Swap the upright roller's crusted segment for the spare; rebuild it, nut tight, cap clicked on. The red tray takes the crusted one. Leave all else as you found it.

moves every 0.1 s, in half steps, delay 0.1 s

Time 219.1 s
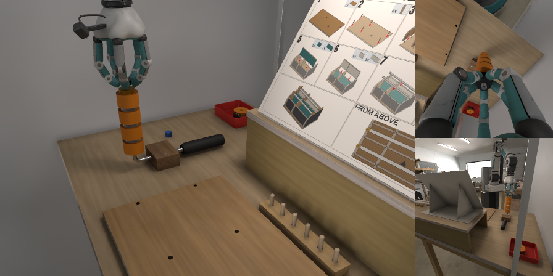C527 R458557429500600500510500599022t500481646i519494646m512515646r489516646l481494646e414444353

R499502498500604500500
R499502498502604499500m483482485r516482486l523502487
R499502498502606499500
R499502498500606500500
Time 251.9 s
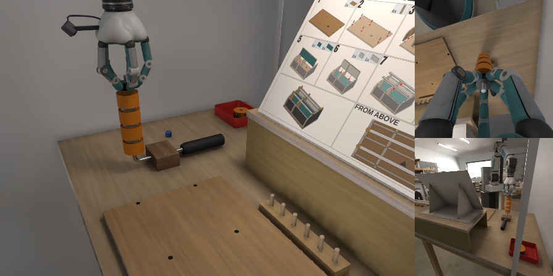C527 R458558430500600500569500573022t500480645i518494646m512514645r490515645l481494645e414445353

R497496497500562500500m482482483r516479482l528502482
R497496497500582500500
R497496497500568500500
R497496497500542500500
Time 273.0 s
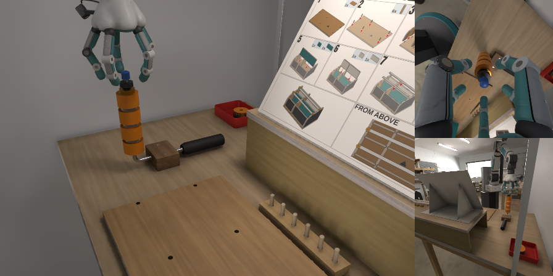C527 R458552429500600500599500512083t500450647i547485646m529540646r471540646l453485646e413443351

R501512497
R499524498
R499538498
R502548499
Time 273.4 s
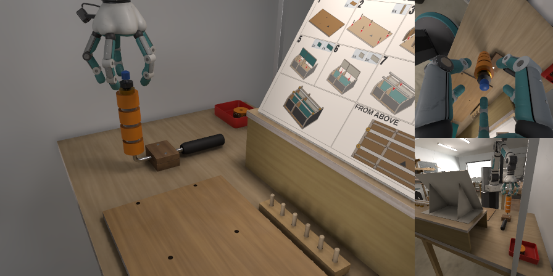C527 R458556429500600500599500512084t500450647i548485646m529541646r471540646l452485646e414445353

R501556497
R499554496
R499544496
R501530497
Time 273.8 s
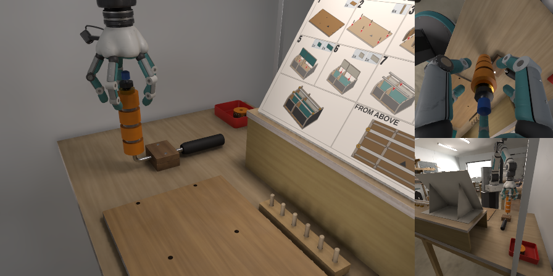C527 R458568429500600499599500512084t500450647i548485646m529541646r471540646l452485646e417447358

R501514497
hold
R499498498
hold
hold
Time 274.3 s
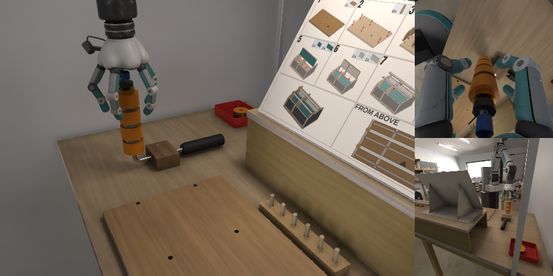C527 R458571429500600500599500512084t500450647i548485646m529541646r471540646l452485646e417448358

hold
R499500498
R501506497
R501510497
R501510497
R499508498
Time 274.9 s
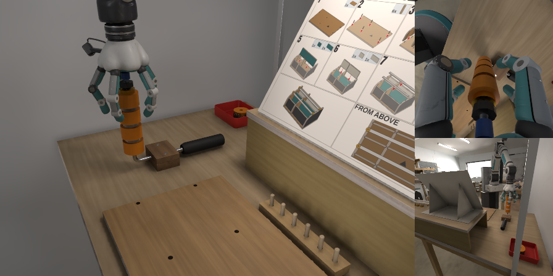C527 R458573429500600499599500512084t500450647i548485646m529541646r471540646l452485646e418449359

R499508498
R499510498
R499510498
R499512498
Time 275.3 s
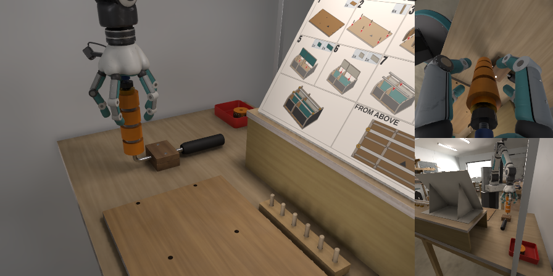C527 R458575430500600500599500512084t500450647i548485646m529541646r471540646l452485646e418449360

R501516497
R501518496
R499524496
R499528496
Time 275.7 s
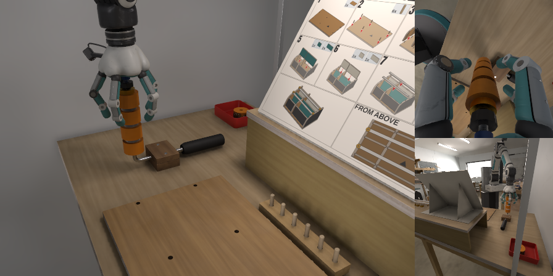C527 R458575430501600500599499512084t500450647i548485646m529541646r471540646l452485646e418449360

R499530496
R502500499498500501500
R499500498
hold
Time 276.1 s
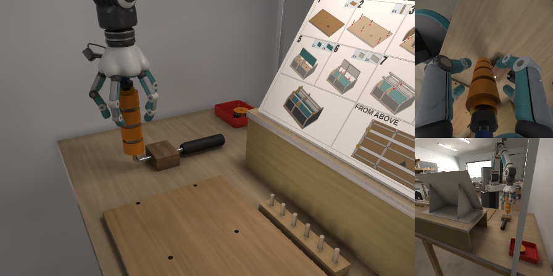C527 R458574430501600500599499512084t500450647i548485646m529541646r471540646l452485646e418449360

hold
hold
hold
R499490496
R498474494
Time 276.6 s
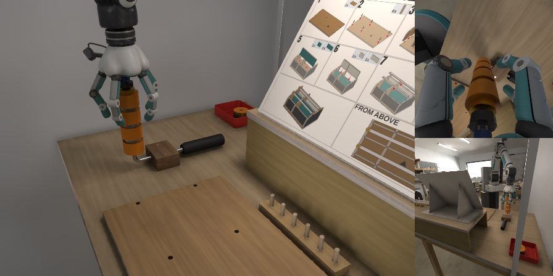C527 R458575430501600500599499512084t500450647i548485646m529541646r471541646l452485646e418449360

R498450494501500502500
R501432496
R501424496
R499426498
